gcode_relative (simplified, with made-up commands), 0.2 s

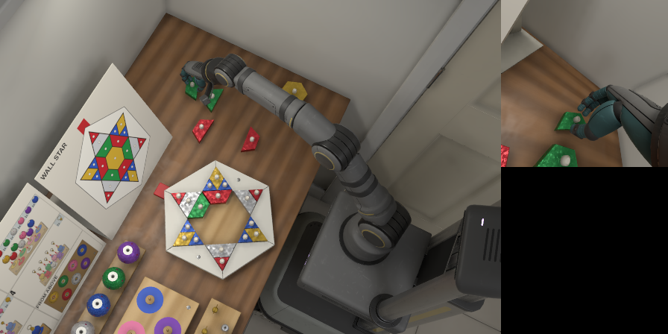R 663 -137 57, 0 0 -100, 96 -29 0, 25, tips 13 21 105, 20 58 105, 6 58 105. Base. Camera 324 559 1461, 7 -37 -93, -90 -43 11

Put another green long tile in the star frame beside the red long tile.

G91 G1 X6.2 Y-6.8 Z-5.1 A-0.2 B0.1 C-1.3 S25.1
